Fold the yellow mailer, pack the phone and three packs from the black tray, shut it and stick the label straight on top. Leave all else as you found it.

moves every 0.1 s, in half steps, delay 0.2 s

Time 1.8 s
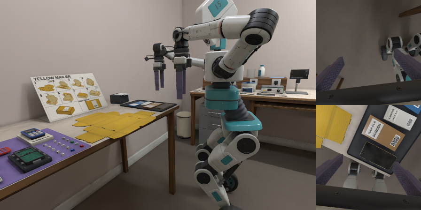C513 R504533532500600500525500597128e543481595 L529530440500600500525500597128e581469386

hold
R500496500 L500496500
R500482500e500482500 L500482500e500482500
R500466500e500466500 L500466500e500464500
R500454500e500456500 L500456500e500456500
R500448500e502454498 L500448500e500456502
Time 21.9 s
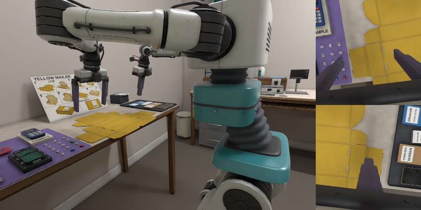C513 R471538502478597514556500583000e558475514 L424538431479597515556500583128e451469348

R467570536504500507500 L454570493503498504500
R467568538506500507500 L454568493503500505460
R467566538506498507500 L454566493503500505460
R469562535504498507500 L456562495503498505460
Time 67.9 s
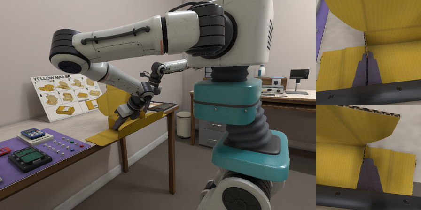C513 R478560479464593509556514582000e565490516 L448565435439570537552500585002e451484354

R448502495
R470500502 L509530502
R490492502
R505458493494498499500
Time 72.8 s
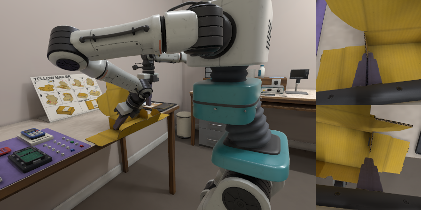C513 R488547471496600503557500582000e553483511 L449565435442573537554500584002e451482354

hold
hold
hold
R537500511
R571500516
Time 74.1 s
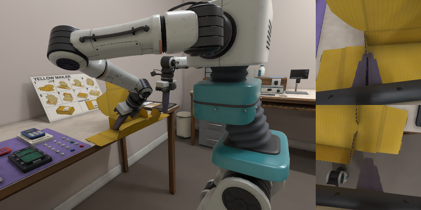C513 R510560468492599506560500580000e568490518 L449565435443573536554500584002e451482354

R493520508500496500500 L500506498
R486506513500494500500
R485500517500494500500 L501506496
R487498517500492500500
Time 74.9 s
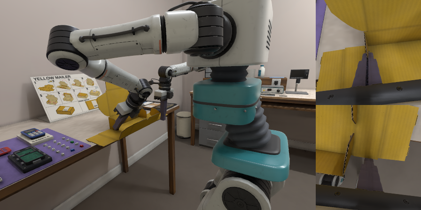C513 R506570473492600505555500584000e569494517 L449565435443573536554500584002e451482353

R511412494e497452507
R497414496
R463438500499500496500
R430468498497500495500
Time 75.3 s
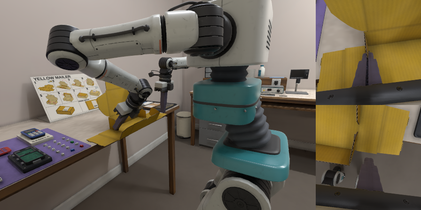C513 R507556473491599505553500585000e570487519 L449565434443573536554500584002e451482353

R412488498496500493500
R416500497497500495500
R449504498
R482502502
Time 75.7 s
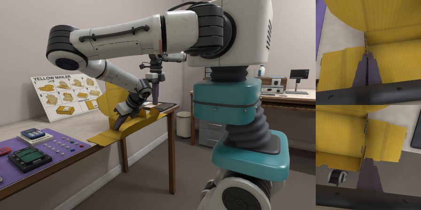C513 R494547472495600504553500585000e558482514 L449565434443574536554500584002e451482353

hold
R500502500500500500500
hold
hold
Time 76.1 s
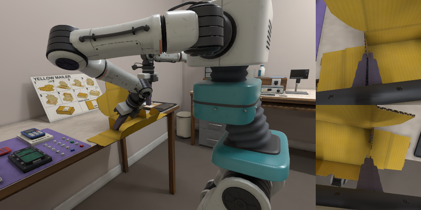C513 R487547472495600503553500585000e554482511 L449565434443574536554500584002e451482353

R509510496500502500500
R519520492
R513520493
R500518500
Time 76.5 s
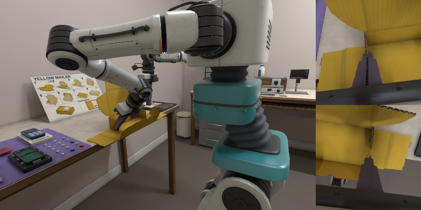C513 R488548472496600503554500584000e554483511 L449565434443574536554500584002e451482353

R491516506
R488514509
R488516509
R488518509
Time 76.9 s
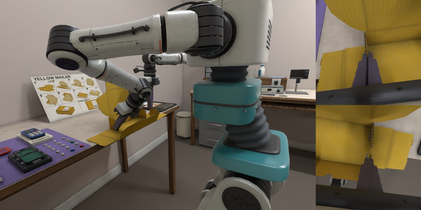C513 R489552472496600503554500584000e554484511 L449565434443574536554500584002e451482353

R488520509
R487518507
R487518507
R488518509
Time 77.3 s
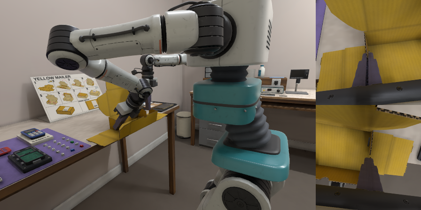C513 R486554474496600503554500584000e553486510 L449565434443574536554500584002e451482353

R493522506
R496528503
R498530502
hold
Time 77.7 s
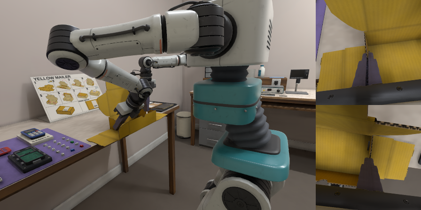C513 R484556475496600503554500584000e552487509 L449565434443573537554500584002e451482353

hold
L498506500497498496528
L498504500
hold
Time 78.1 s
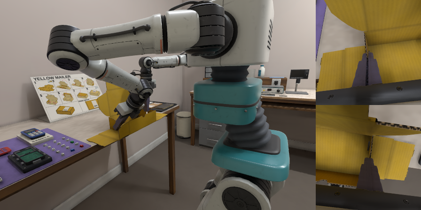C513 R484557475495600503554500584000e552487509 L449565434442573537554500584002e451482353

L498496500497500495500
L511466494491500486500
L527442482484500475470
L536436476481502469500
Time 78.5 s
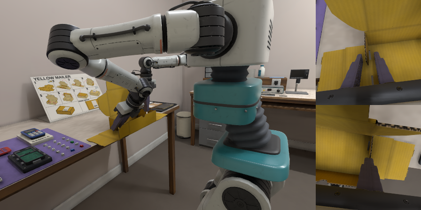C513 R484557475495600503554500584000e552487509 L450564434444576535553501585030e451482353

L539442469481502469500
L540454459483502469500
L541468451485502468500
L541480444487500466500
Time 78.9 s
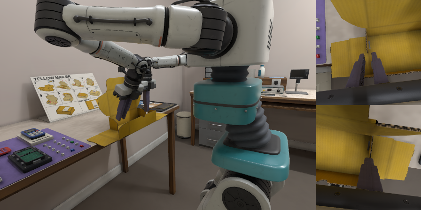C513 R484557475495600503554500584000e552487509 L459550427463589525554499584007e451469347

L540492438487500466500
L530516439489502468500
L517544445490502469500
L492568471491502477500e503526483
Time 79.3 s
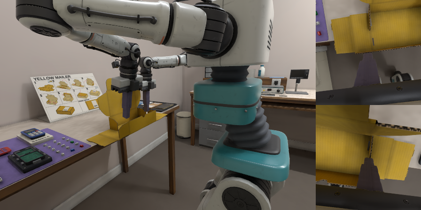C513 R484557475495600503554500584000e552487509 L468546414486598516554493584000e453466335

L469574500495502487500
L453548520497500495500
L445518530
L452504543
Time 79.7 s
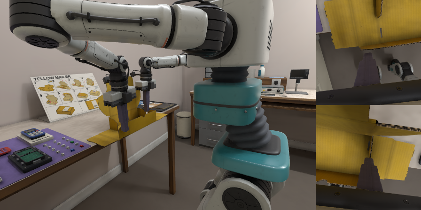C513 R484557475495600503554500584000e552487509 L465560409501599512554490583000e453472330

L462502553
L481502563498500502500
L500502567495500505500
L512502559491500504500
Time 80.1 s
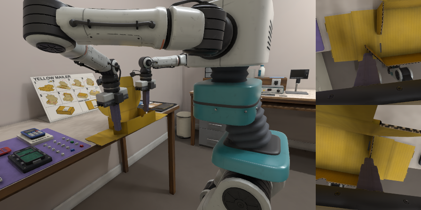C513 R483557475495600503554500584000e552487509 L456561419501599511554490584000e452473338

L520502547490500502500e503490571
L528502537490500500500
L537502529489500498500
L544502517493500495500
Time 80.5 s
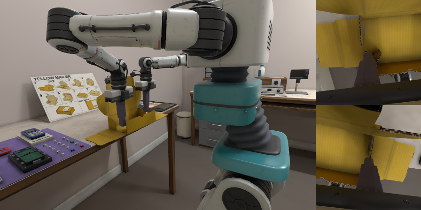C513 R483557475495600503554500584000e552487509 L460561430499600504554497584000e451472355

L545502509494500493500
L527502503
L509494502502500498500
L498458500510498500500
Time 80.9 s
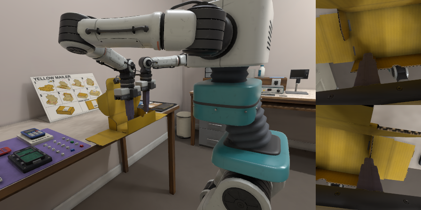C513 R483557475495600503554500584000e552487509 L469561434502600498554501584000e452472365

L490424492516498501500
L473434467522492496500
L453462442527486490500
L442484428526482486500
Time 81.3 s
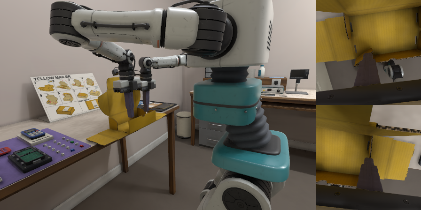C513 R483557475495600503554500584000e552487509 L469549432502600508553493584000e452468358

L439496425525482484500e527520357
L439502425523482485500
L439506425523482485500
L444518428525484483500
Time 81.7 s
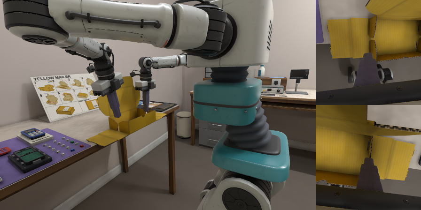C513 R483557475495600503554500584000e552487509 L456546416509595529539470587000e454471326

L447532431527488480500
L452548436528494480500
L458562443527496480500
L471578461521496485500
